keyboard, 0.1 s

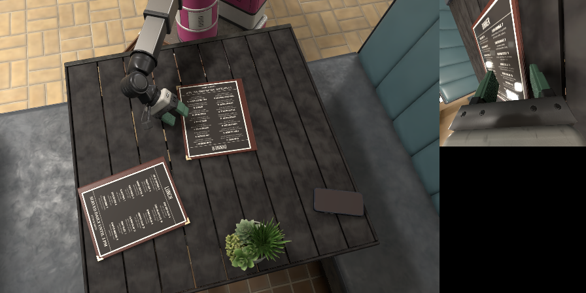R -111 1097 587, 71 66 -23, -70 71 -12, 60. Camera 1144, 3 92 40, 100 -3 0

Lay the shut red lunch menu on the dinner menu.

> a11 r15 s10 i1 e2 j1 z14
